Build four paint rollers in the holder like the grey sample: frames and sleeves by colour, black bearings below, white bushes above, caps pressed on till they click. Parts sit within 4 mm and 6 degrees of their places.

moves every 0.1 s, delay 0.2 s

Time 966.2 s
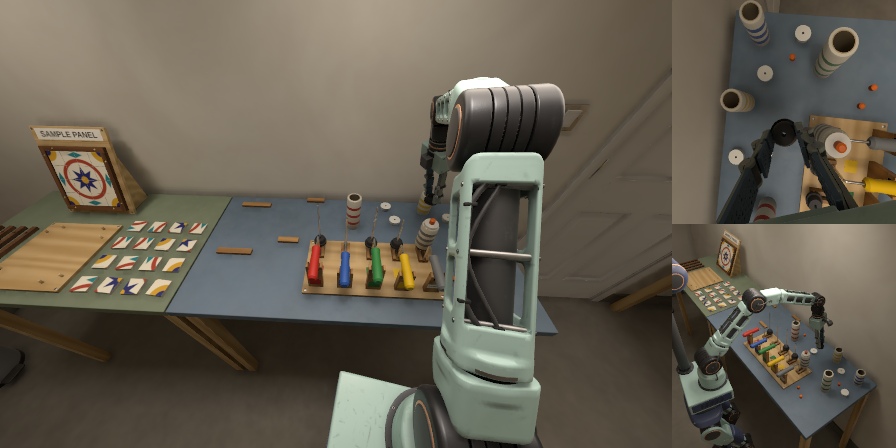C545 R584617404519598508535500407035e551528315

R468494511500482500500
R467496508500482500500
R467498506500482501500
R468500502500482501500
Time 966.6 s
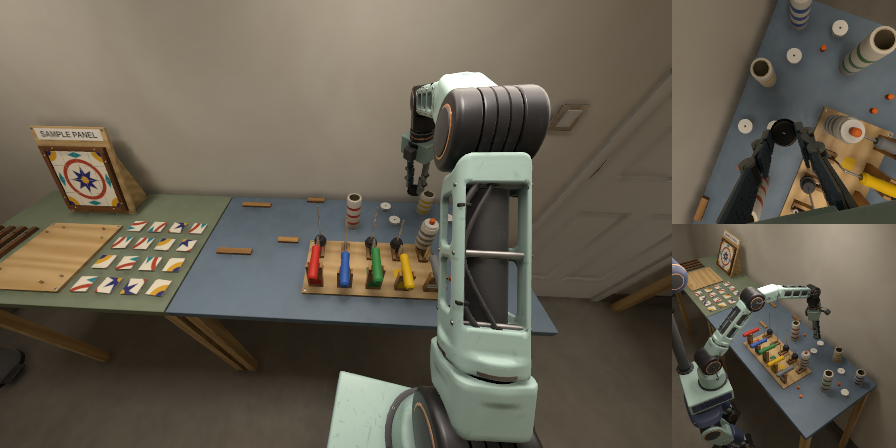C545 R569613410517598512559500420035e547528316

R468500499500482501500
R469500496500482500500
R469501493500482500500
R468501491500482500500
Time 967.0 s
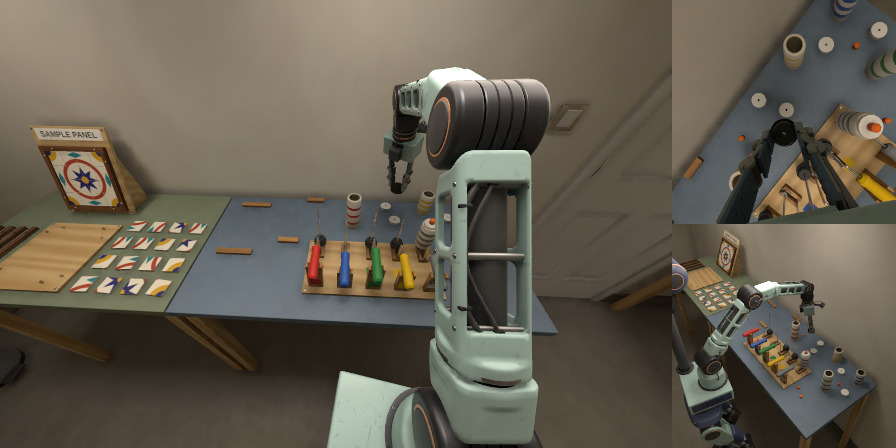C545 R555613411512598516579500439035e545525313

R468501488500482501500
R469501485500482501500
R470501481500482500500
R469501478499482500500
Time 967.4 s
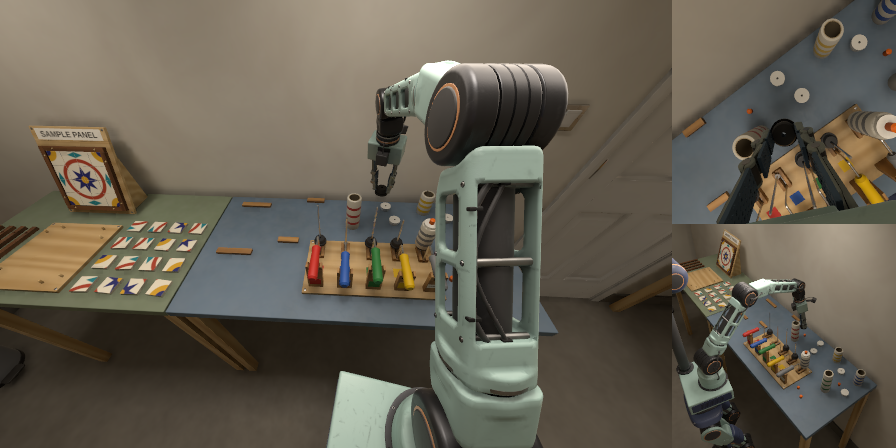C545 R541613407507598519593501463035e543521308

R468501475499482500500
R469501473500482500500
R469501470500482501500
R472501470499483501500
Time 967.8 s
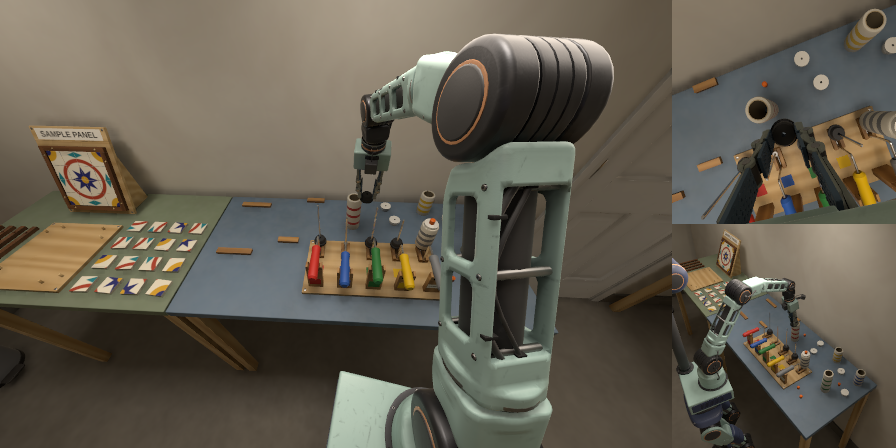C545 R530613399503598520599500486035e541516301

R476501472499485500500
R483500479499490500500
R489500487499494500500
R495500495
